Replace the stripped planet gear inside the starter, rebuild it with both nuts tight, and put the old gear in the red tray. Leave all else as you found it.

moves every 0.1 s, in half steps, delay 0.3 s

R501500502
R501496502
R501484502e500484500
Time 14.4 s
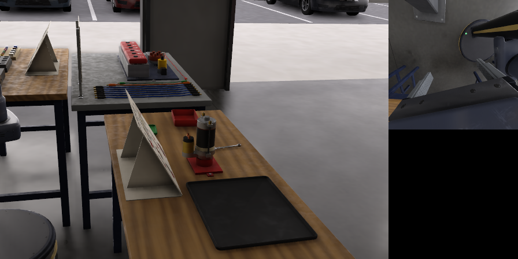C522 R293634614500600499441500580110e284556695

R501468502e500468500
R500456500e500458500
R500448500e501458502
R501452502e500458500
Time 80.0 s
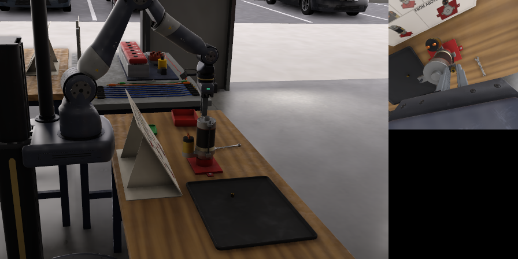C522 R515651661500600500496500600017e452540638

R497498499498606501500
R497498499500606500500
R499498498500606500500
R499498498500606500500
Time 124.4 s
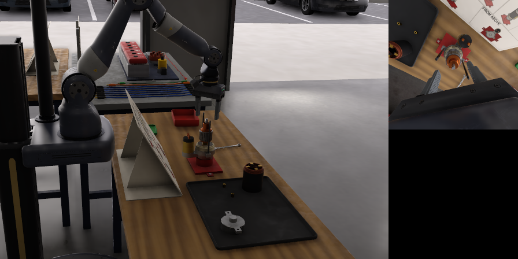C522 R518652650500600500409500542067e454541634

R499528498
hold
R497500499
hold
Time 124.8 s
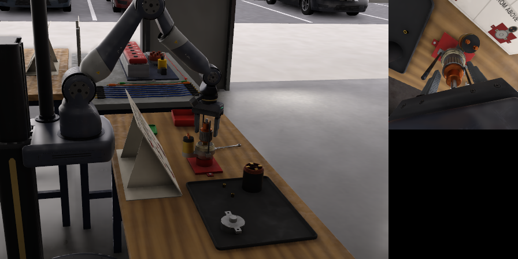C522 R518669650500600500409500542067e462548636

R497498499500500500460
R499498498500500500460
R499498498500500500460
R499498498500500500460
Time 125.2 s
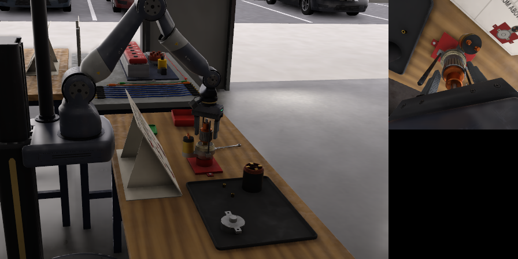C522 R518670650500600500409500542067e463548636

R499498498500500500490
R499498498500500500490
R499498498500500500490
hold
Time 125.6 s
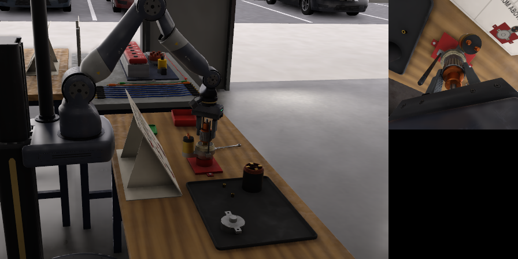C522 R518670650500600500409500542049e463548636

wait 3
R499482498
R500460500
R500426500
R497396499
R497386499
R500386500
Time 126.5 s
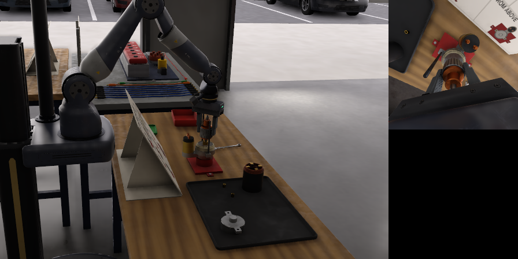C522 R518667650500600500409500542049e461547635

R503386497
R510394489
R534434463
R559482436
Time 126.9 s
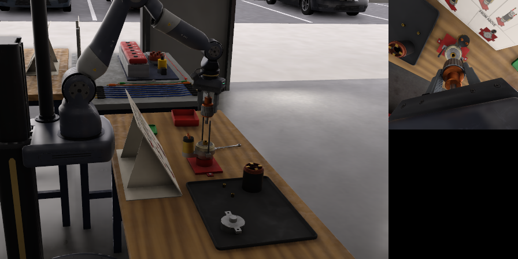C522 R518641650500600500409500542049e450538632

R572510422
R572520422
R568532426
R565546429501500497500
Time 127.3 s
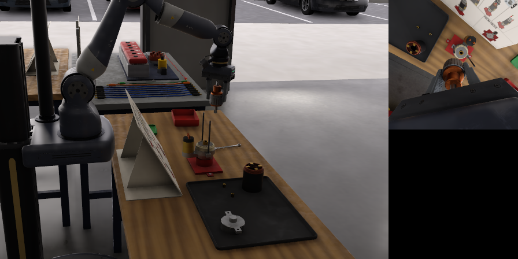C522 R527631640499600500409500543049e449537629

R564556432
R561558436
R559558436
R559558436
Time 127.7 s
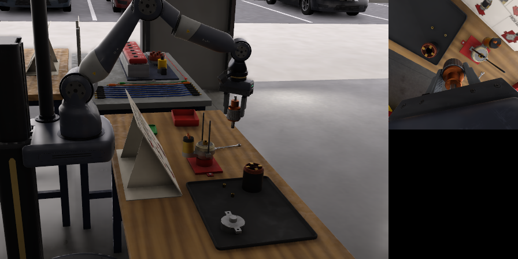C522 R542641624500600500409500542049e463546623

R552550444
R541540455
R522520475
hold
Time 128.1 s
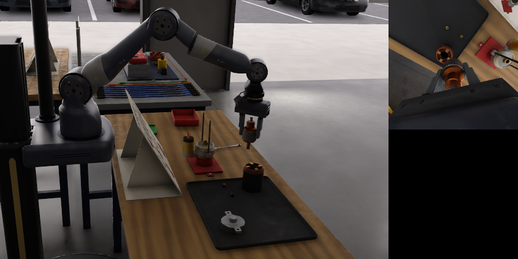C522 R555654610499600500409499543049e476560616

R498492501
hold
R500498500
R500514500
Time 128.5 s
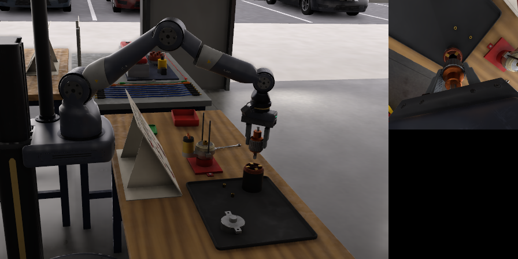C522 R559659606500600500409500543049e481568613

R500530500
R500538500
R498538501
R497536499
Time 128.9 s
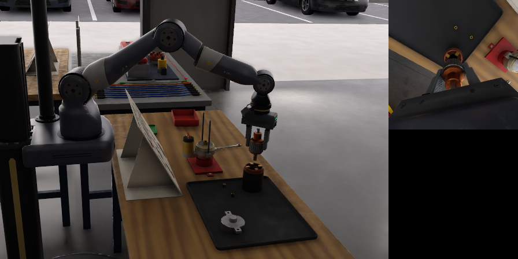C522 R560662606500600500409500542049e482569613

R497530499
R497520499
R498510501
R498502501
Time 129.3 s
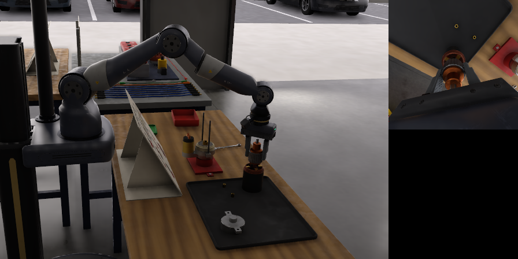C522 R560671606500600500409500542049e484573613

R498506501500500500517
hold
hold
hold
